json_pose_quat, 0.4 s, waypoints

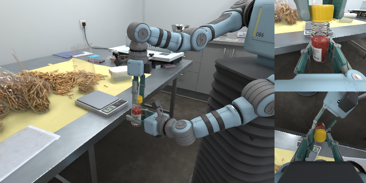R 541 -80 878, 0 0 -100, 50 87 0, 37. L 545 -89 788, 46 -86 -21, -88 -47 0, 41. Camera 687 508 1173, -22 -88 -41, -97 24 2
{"right": {"position": [0.541, -0.080, 0.878], "rotation": [0.003, 0.257, 0.966, -0.002], "gripper": 0.037}, "left": {"position": [0.545, -0.089, 0.788], "rotation": [0.324, 0.668, -0.399, 0.538], "gripper": 0.041}}

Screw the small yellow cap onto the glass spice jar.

{"right": {"position": [0.542, -0.082, 0.874], "rotation": [-0.001, 0.237, 0.972, -0.003], "gripper": 0.015}, "left": {"position": [0.544, -0.089, 0.789], "rotation": [0.324, 0.667, -0.400, 0.539], "gripper": 0.015}}
